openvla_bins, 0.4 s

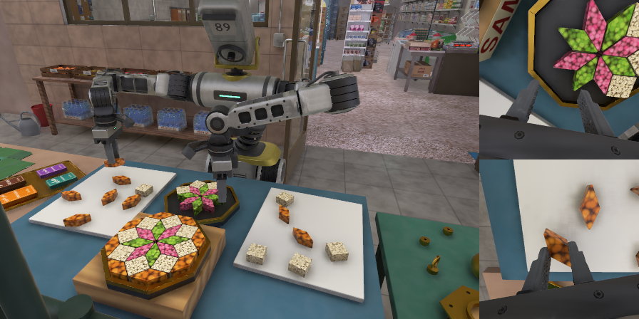R -428 -6 996, -1 90 44, -2 44 -90, 26. L -51 89 814, -1 90 44, -14 -44 89, 55. Base. Camera 518, 0 -90 -44

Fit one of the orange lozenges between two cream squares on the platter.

201 130 111 129 153 140 54 171 146 82 129 159 143 128 128 128 128
